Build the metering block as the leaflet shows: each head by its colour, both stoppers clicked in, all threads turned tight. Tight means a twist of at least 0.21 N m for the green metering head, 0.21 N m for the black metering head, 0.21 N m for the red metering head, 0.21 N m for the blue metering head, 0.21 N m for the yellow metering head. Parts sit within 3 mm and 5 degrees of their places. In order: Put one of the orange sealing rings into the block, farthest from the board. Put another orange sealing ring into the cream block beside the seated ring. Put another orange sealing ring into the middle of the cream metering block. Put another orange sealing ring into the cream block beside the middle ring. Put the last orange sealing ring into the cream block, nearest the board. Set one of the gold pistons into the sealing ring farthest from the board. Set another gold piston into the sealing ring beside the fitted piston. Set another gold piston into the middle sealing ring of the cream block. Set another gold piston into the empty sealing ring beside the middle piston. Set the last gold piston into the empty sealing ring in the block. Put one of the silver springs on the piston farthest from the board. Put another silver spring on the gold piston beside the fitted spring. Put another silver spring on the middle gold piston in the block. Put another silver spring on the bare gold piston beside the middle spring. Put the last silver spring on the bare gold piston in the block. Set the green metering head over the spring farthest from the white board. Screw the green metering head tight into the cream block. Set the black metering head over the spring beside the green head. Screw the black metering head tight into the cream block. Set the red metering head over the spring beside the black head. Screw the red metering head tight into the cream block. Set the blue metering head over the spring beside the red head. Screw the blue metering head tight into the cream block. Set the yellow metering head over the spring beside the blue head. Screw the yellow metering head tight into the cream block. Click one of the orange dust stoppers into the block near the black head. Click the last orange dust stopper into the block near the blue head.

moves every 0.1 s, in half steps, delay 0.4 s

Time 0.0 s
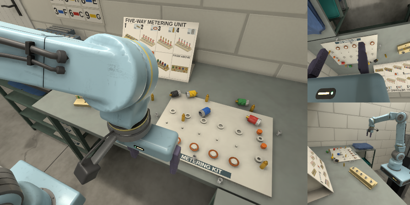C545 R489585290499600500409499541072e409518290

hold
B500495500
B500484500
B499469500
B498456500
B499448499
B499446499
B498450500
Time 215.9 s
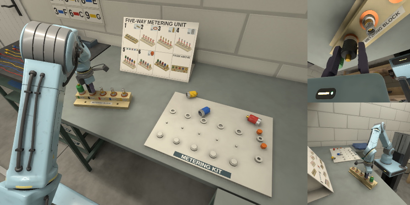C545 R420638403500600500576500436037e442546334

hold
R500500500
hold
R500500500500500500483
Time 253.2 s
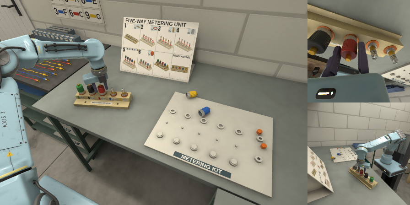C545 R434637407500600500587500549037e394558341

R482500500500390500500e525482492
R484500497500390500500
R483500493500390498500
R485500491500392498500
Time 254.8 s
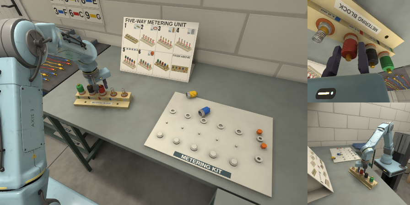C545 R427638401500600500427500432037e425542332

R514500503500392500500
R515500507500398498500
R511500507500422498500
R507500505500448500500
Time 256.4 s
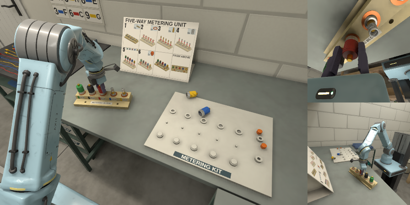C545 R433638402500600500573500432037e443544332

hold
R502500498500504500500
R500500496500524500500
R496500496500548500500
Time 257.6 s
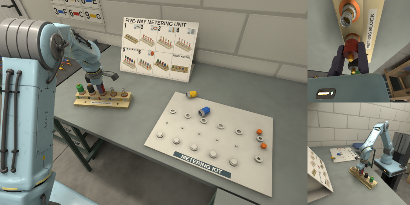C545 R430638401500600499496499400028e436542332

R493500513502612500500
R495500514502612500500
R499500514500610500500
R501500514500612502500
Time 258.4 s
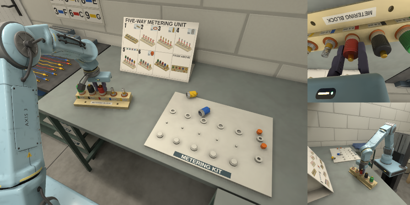C545 R426638405500600500401500517028e418544335

R512500505500612502500
R514500503500612502500
R514500499500612502500
R514500497502612502500
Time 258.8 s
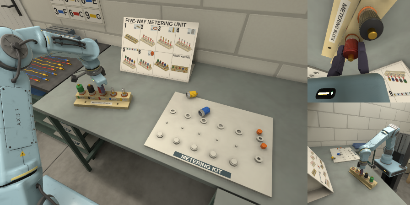C545 R428638407500600500448500585028e409548337

R511500493502612500500e459524508
R511500491500612500500e457526508
R509500489500612500500e458526506
R507500487500612500500e458528506
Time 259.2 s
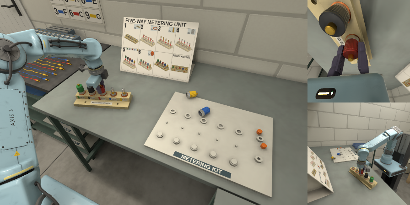C545 R431638408500600499530501595028e402552339

R503500486500612500500
R501500486500610500500
R497500486500612500500
R495500486500608500500
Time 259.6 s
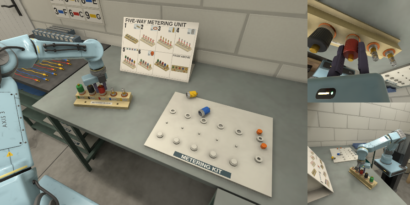C545 R433638406500600500592500539028e394558341

R495500490500574500500
R496500496500532500500
hold
hold
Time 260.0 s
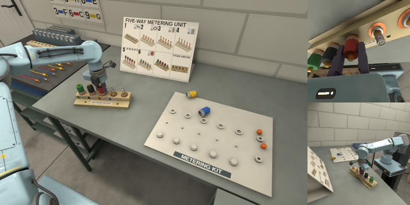C545 R433638403500600500591500458029e384565342

R496500498500530500500
R494500497500554500500
R496500496500538500500
R498502500500514500500
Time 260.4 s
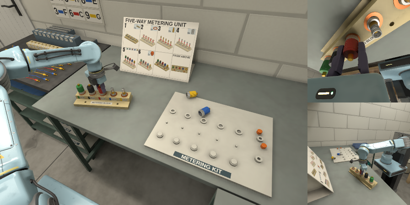C545 R432637402500600500578500438029e380569342

hold
hold
R498502500500502502510
R498502500500502502508
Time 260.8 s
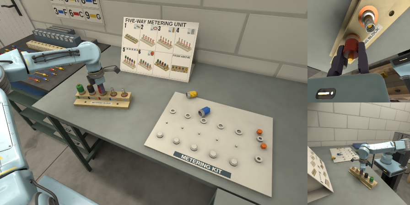C545 R432637402500600500561500421028e378572342

hold
hold
R500498500
R500496500
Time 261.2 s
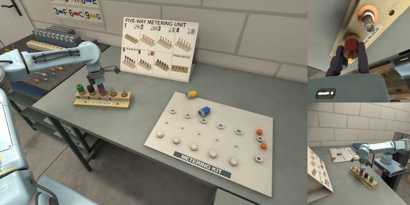C545 R432637402500600500560500420036e378572343

R502484498
R502468498
R514454495
R535448491500500502500
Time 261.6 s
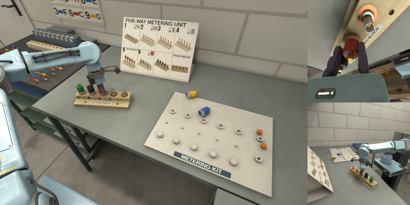C545 R432637402500600500560500420036e378572343

R565454484501500506500
R592468476501502508500
R606480472501502508500
R612486470501502508500
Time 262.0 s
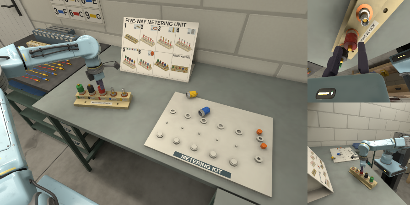C545 R434630401499600500560500420036e379568341

R612490470503502508500
R614494470501502508500
R612496470501502508500
R614498472501502508500
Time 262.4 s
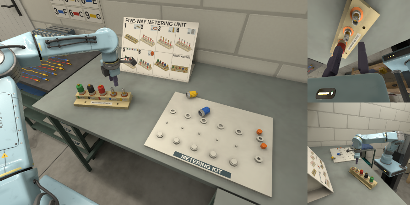C545 R454623396494600501559504419036e394560343

R614498470501502508500
R612500472501502508500
R612500472501502508500
R614500470501502508500
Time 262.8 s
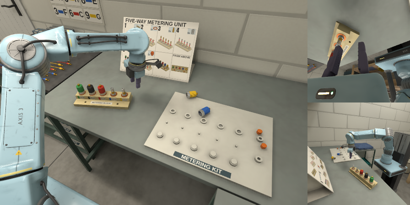C545 R479622390487599502557509418036e415557346

R612502470503502508500
R614504470503502508500
R616508469501502508500
R612510472501502506500
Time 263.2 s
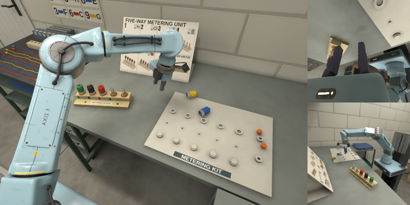C545 R504622383481598502555513417036e439560347

R600512475501502506500
R580512479501502506500
R567514482500502504500
R559518485500500504500
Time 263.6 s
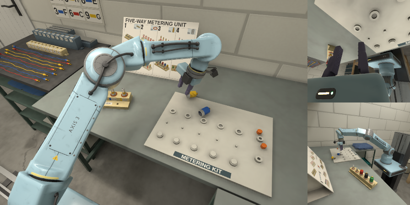C545 R530623377474597503553517417036e465567343

R553536481500500504500
R540552480500502504500
R521550492
R508542503
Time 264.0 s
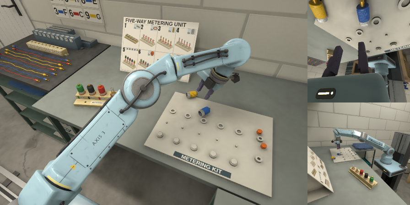C545 R547626373471596504551519416036e488579334

R503526506
R500512504
hold
hold
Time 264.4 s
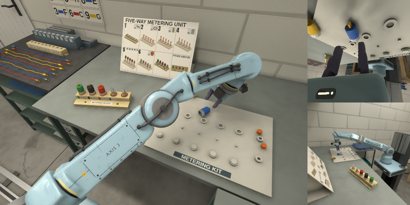C545 R554636370468595504550520416036e499591328

hold
R496512500500500504500
R492526503
R492532503498500502500
